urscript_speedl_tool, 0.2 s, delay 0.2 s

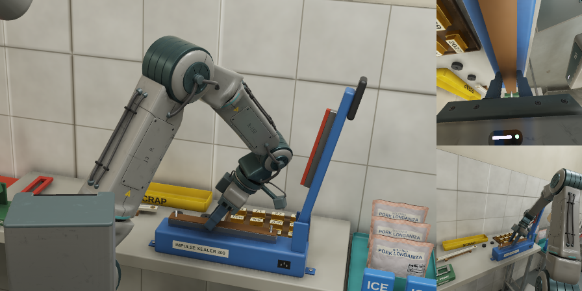R 21 674 1257, -53 84 13, -24 0 -97, 26. Base. Camera 1602, 2 36 93, 100 -5 0

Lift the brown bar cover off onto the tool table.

speedl(in_tool([-0.025, 0.000, -0.042, 0.00, 0.00, 0.00]), a=5)
rq_move(254)
set_base([0.000, 0.000, 0.00])
